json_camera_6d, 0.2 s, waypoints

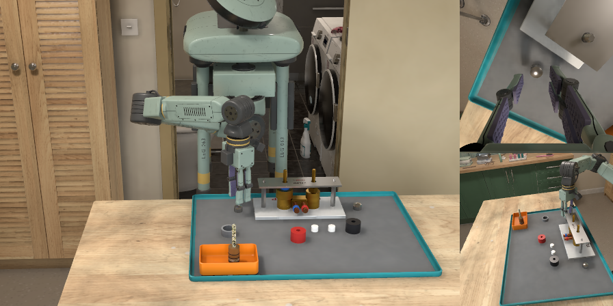R 22 113 1869, 0 92 38, 56 32 -77, 39. Base. Camera 879, 0 -92 -38
{"arm": {"position": [0.022, 0.113, 1.869], "rotation": [0.829, -0.212, 0.518, 0.559, 0.315, -0.767], "gripper": 0.039}, "base": [0.000, 0.000, 0.000]}

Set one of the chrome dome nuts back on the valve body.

{"arm": {"position": [0.023, 0.128, 1.877], "rotation": [0.866, -0.197, 0.460, 0.500, 0.325, -0.803], "gripper": 0.039}, "base": [0.000, 0.000, 0.000]}
